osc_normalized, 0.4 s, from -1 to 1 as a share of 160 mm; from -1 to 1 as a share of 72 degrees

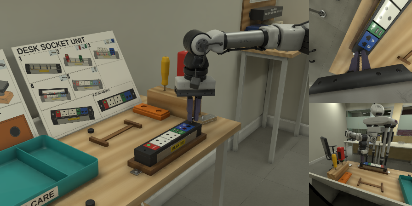R 662 145 871, 1 0 -100, 42 91 1, 8. Base. Camera -115 748 1281, 80 -48 -35, -51 -86 1

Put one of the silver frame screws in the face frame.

[0.002, 0.004, -0.030, 0.000, 0.000, 0.000, 0.87, 0.000, 0.000, 0.000]
